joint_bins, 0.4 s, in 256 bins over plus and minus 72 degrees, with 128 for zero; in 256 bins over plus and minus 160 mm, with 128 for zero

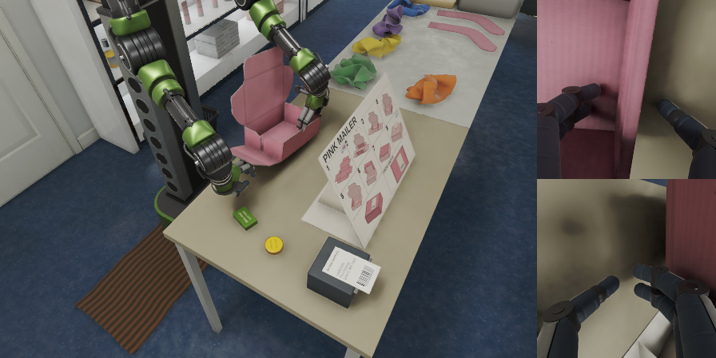R joints 20 8 64 8 -77 -112, 452 -240 816, -2 75 -66, 3 66 75, 14, tips 0 -16 146, 12 15 147, -12 15 146. L joints -20 19 48 -29 -87 -70, 474 111 786, -18 -11 -98, 4 99 -12, 66, tips 0 42 145, 12 -36 147, -12 -46 144. Torso joints 783. Base. Camera 935 -807 1597, -40 56 -73, 84 54 -5

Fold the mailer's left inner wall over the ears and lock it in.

127 128 130 127 125 128 30 128 128 128 128 128 128 128 128 128 127 133 116 125 132 134 120 128 124 128 128 128 128 128 133 129 128 128 128 128
